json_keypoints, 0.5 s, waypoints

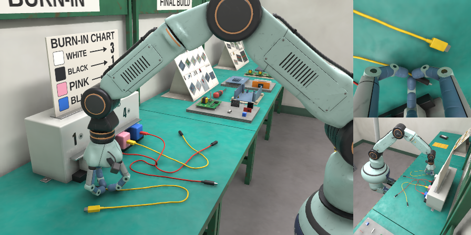R 545 -66 785, 3 0 -100, 100 4 3, 8, tips 0 -17 131, 9 3 131, -9 4 131. Base. Camera 351 603 1254, 1 -93 -36, -100 -2 3
{"arm": {"points": [540.9, -66.0, 905.3, 530.8, -66.3, 784.9, 558.7, -65.2, 785.8], "thumb": [0.0, -17.4, 130.6], "index": [8.7, 3.2, 131.1], "middle": [-8.5, 3.6, 131.3]}, "base": [0.0, 0.0, 0.000]}

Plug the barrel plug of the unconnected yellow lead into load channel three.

{"arm": {"points": [540.7, -66.1, 931.5, 534.7, -66.2, 811.2, 554.7, -65.2, 811.9], "thumb": [0.0, -15.1, 130.6], "index": [4.5, 2.7, 129.1], "middle": [-2.8, 1.5, 129.2]}, "base": [-0.4, -0.1, 0.000]}
